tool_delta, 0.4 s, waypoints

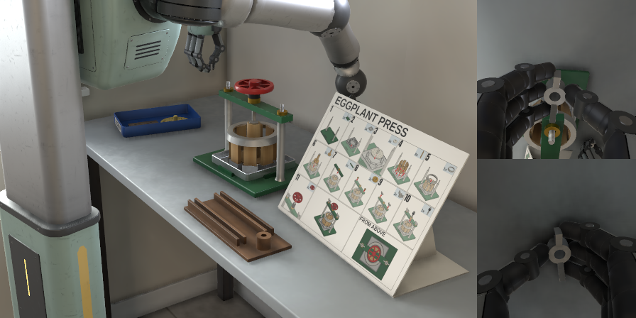R 275 760 1707, 0 100 0, -96 0 -28, 16, tips 0 -15 143, 23 12 145, 0 19 147, -23 12 145. L -88 540 1918, 1 100 0, 81 -1 59, 16, tips 0 16 145, 23 -10 144, 0 -17 146, -23 -11 145. Base. Camera 780, 0 39 92, 100 0 0

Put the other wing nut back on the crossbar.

R501500481500500500485t500515494i500494498m500485495r500494498 L500500500500500500485t500484494i500506497m500516494r500506498 B500500500
